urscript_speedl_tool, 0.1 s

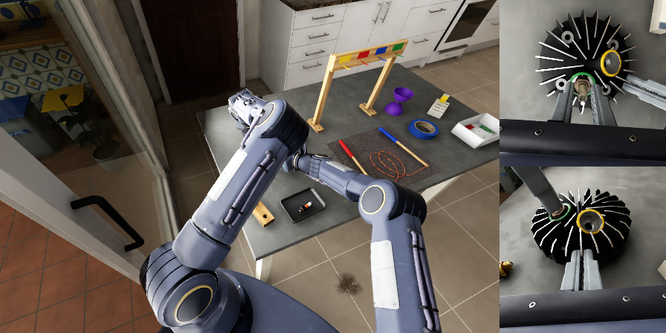R 103 702 627, -56 47 68, 77 0 63, 3. L 27 659 661, 23 95 21, 84 -9 -53, 21. Camera 1531, 0 78 62, 100 1 0

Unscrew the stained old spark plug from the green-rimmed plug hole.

speedl(in_tool([0.000, 0.000, 0.000, 0.00, 0.00, 0.00]), a=5) # right
rq_move(255) # right
speedl(in_tool([-0.001, -0.004, 0.002, -0.02, 0.03, 2.26]), a=5) # left
rq_move(206) # left
